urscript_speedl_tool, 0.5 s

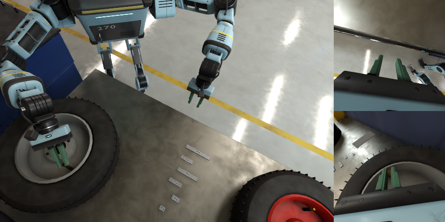R -311 667 146, 31 61 -73, -92 -1 -40, 11. L 192 778 475, -12 97 -22, -88 1 48, 36. Camera 974, 6 88 48, 100 -7 0

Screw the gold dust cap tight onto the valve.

speedl(in_tool([0.000, -0.005, 0.003, -0.88, 0.01, 0.69]), a=5) # right
rq_move(235) # right
speedl(in_tool([0.000, 0.000, 0.000, 0.00, 0.00, 0.00]), a=5) # left
rq_move(171) # left
